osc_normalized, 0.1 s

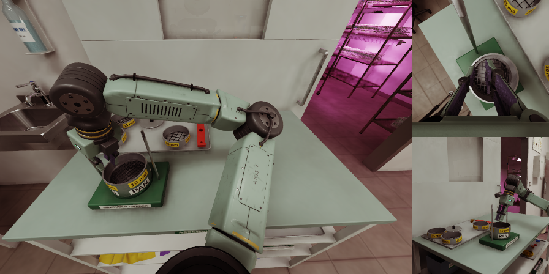R 535 273 162, 17 33 -93, 86 -52 -2, 20. Base. Head -3 40. Camera 241 -4 489, 76 -4 -64, -5 -100 0

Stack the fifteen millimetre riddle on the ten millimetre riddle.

[0.110, 0.028, 0.013, 0.006, -0.001, -0.021, 0.66, 0.000, 0.000, 0.000, 0.000, 0.000]
